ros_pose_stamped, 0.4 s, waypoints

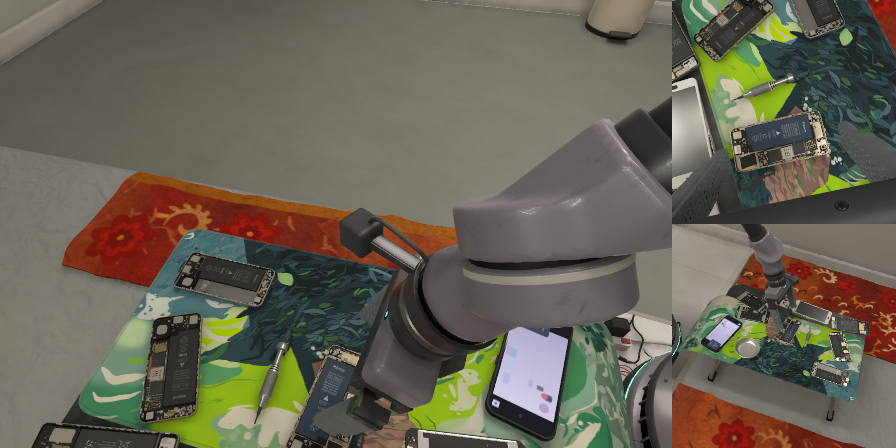R 374 544 526, 30 22 -93, 60 -80 0, 110. Camera 232 648 941, 57 -34 -75, -51 -86 0
pose: {position: {x: 0.3743, y: 0.5435, z: 0.5259}, orientation: {x: -0.932, y: -0.308, z: -0.182, w: 0.058}}
gripper: {position: 0.1100}

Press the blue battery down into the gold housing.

finished: true
